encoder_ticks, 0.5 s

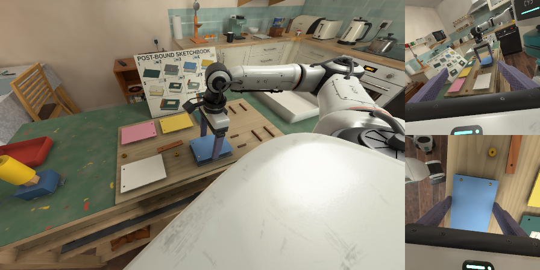R joints 83 78 -83 127 -90 88 -18, 352 -314 56, 2 5 -100, 92 -39 0, 105. L joints 31 45 -4 91 132 -91 103, 439 196 251, -4 -100 -7, -96 6 -27, 128. Torso joints 353. Base. Head -45 46. Camera 127 -57 463, 49 -49 -72, -70 -71 0
2988,2932,1109,3489,1024,3051,1840,105,2399,2555,2004,3086,3553,1018,3221,128,353,0,0,2048,1540,2572

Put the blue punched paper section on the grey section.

2980,2932,1105,3489,1016,3043,1839,95,2398,2555,2004,3086,3553,1018,3221,128,353,0,0,2048,1542,2572
